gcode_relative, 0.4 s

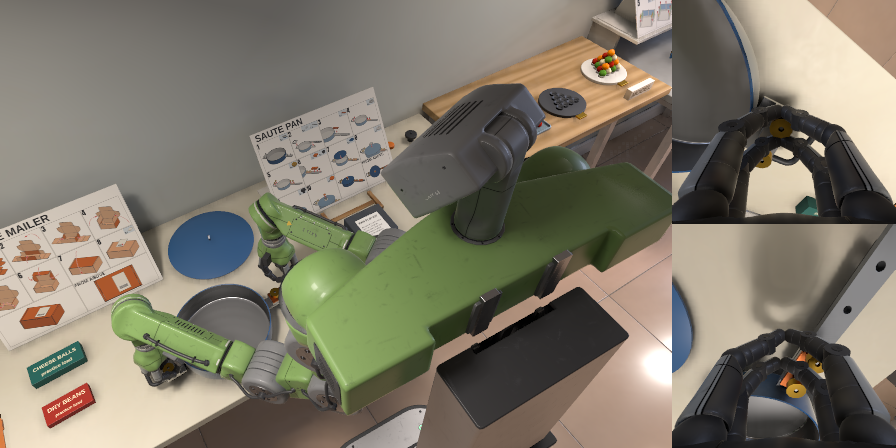R 524 142 885, 0 0 -100, -81 -59 0, 0, tips 19 -5 147, 18 8 147, -18 2 146, -18 -11 146. L 409 494 883, 0 0 -100, -55 83 0, 0, tips 19 3 146, 18 -8 147, -18 -6 145, -18 0 144. Base. Camera -262 354 2041, 57 -28 -77, -48 -88 -3

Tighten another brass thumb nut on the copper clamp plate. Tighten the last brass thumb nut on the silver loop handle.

T1 G91 G1 X0.3 Y-0.4 Z-0.5 A0.1 B0.2 C-51.1 S0.0
T1 M100 (thumb) 0.0 -1.1 -0.2
T2 G91 G1 X-0.3 Y-0.2 Z0.1 A0.0 B0.1 C-51.3 S0.3
